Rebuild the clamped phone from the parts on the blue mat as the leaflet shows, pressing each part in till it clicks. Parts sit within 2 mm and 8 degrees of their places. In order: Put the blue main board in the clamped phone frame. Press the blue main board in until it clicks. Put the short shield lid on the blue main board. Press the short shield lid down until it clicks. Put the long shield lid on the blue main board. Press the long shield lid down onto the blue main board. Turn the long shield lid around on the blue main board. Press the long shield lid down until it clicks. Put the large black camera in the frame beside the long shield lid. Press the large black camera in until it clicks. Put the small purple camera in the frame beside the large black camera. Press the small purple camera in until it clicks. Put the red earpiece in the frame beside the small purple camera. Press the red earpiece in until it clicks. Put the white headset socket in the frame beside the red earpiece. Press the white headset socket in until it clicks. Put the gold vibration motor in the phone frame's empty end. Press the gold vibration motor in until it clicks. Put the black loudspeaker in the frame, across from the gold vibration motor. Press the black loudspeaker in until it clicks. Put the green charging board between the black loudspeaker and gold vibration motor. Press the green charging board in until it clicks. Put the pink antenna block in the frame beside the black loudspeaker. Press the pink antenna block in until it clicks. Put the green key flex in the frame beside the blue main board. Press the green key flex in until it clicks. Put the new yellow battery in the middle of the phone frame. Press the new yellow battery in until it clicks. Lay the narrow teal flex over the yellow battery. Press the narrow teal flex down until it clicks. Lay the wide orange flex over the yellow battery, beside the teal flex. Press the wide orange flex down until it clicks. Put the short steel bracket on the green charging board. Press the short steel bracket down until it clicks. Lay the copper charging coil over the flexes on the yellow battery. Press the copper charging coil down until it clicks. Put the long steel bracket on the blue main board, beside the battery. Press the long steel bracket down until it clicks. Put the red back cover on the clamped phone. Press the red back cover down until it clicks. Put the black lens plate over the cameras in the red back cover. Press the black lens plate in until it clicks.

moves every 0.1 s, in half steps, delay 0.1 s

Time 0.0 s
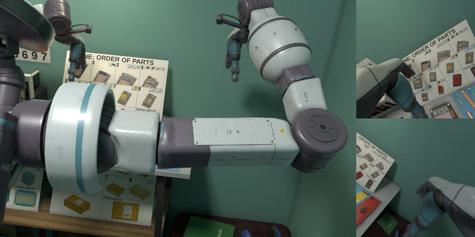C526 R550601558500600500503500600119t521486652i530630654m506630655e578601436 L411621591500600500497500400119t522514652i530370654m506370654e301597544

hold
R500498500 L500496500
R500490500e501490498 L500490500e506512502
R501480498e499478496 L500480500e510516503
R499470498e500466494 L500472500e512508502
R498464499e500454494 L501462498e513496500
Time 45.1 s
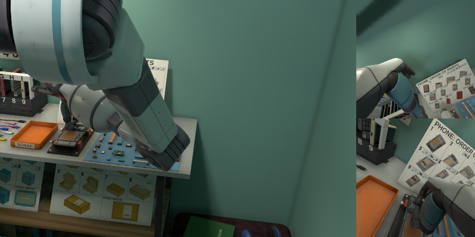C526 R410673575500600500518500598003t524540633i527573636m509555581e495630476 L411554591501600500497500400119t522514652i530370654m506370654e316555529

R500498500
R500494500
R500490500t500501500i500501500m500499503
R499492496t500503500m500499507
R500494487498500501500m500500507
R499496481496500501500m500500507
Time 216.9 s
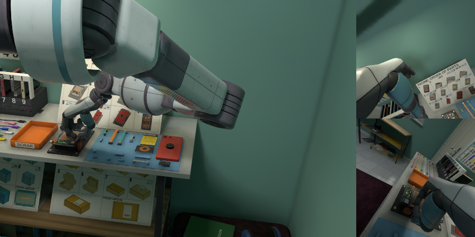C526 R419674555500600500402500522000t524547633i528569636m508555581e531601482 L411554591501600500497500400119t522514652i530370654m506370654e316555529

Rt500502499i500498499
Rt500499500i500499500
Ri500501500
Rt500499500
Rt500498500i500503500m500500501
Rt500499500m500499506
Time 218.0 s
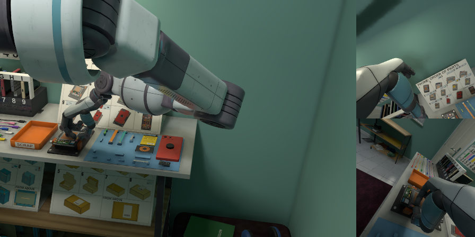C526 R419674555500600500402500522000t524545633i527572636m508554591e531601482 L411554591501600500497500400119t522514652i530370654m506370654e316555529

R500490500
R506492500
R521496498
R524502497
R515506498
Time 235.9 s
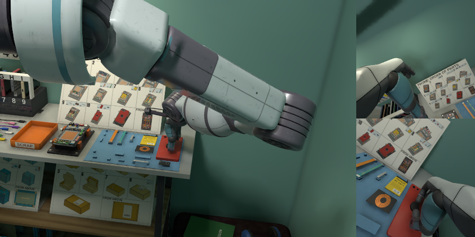C526 R504678559500600499510501600010t524536633i526578635m509555585e561590439 L411554591501600500497500400119t522514652i530370654m506370654e316555529

R516498503t501504499i501497499m500500499
R512504502i501496499m500500498
Rt501505499i501495499m500501497
R500500500t501506498m500501497
Ri500495498m500501497
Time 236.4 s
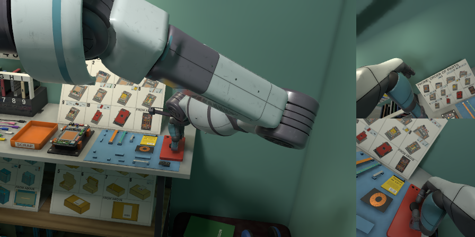C526 R506678559500600499510501600010t524536633i527578635m509555582e562589439 L411554591501600500497500400119t522514652i530370654m506370654e316555529

Rt501507498
Rm500500498
hold
hold
R502500501500502500500
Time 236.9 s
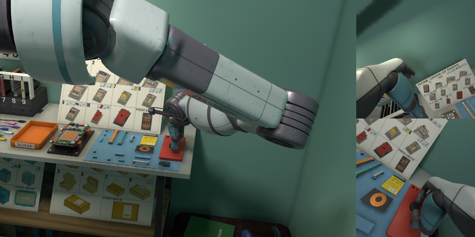C526 R506678559500600499510501599010t524537634i526578635m509556579e562589439 L411554591501600500497500400119t522514652i530370654m506370654e316555529

R502500499502504501500
hold
R501502498
hold
hold
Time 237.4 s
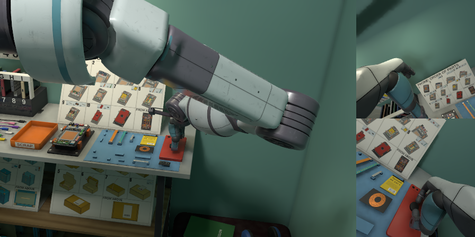C526 R507678559500600500512500599010t524536633i526579635m509556579e562590438 L411554591501600500497500400119t522514652i530370654m506370654e316555529

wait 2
Rt501505498i501496498
Rt500501499i500498499
Rt500499500i500501500
hold
Rt500499500
Rt500498500i500502500
Rt500497500i499503500
Rt500498500
Ri500502500m500499506
Rm500498509
Rm500498509
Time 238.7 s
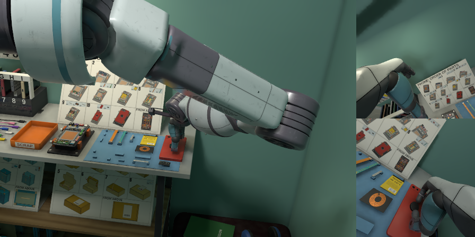C526 R507679559500600500512500599014t524534633i526582635m509555580e562590438 L411554591501600500497500400119t522514652i530370654m506370654e316555529

Rm500500507
R500496500m500501505
R500490500
R500486500m500500502
R500484500t500501500e507486504
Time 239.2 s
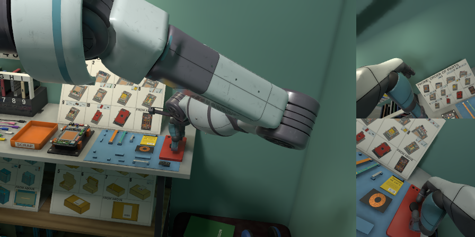C526 R507678559500600500512500599014t524534633i526583635m509554592e562589438 L411554591501600500497500400119t522514652i530370654m506370654e316555529

R500484500
R502488501
R501494502
hold
hold
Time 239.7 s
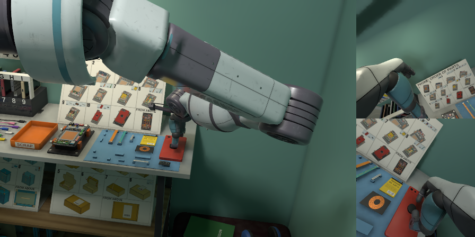C526 R507674559500600500512500599013t524534633i526583635m509554593e563587439 L411554591501600500497500400119t522514652i530370654m506370654e316555529

hold
R495488503500494500500t500498500i500502500
R489478507500486500500t500494500i499505500
R476476518500464500500t500490502i499508500
R463484526498444499500t499489503i498510503
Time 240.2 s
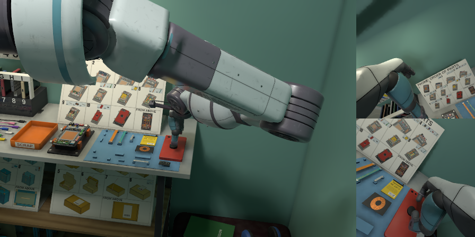C526 R504671561501600500498500600021t524529634i525587635m509554593e564585441 L411554591501600500497500400119t522514652i530370654m506370654e316555529

R462492528498438501500
R467496526499438502500
R470498522499440502500
R473500521499440502500e490482547
R473500519499440502500e484488552
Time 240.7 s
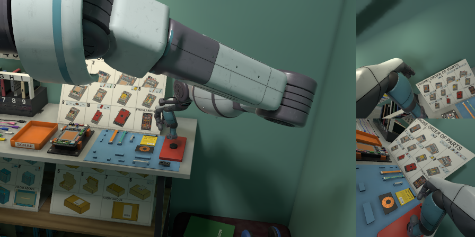C526 R495670567501600500444501583032t523522636i524594638m509554593e562580452 L411554591500600500497500400119t522514652i530370654m506370654e316555529

R470498522499440502500
R466504523498436501500
R461504524499432502500
R461510526499438502500
R461524524498446501500
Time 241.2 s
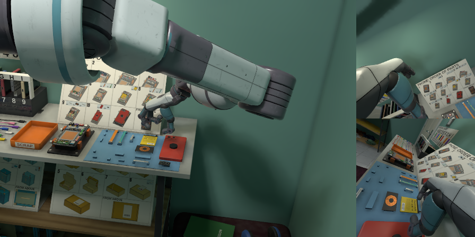C526 R487671574500600501408500538032t523522636i524595638m509554593e552586467 L411554591500600500497500400119t522514652i530370654m506370654e316555529

R471530518498464501500
R485528508498484499500
R496518501
R501508498
hold
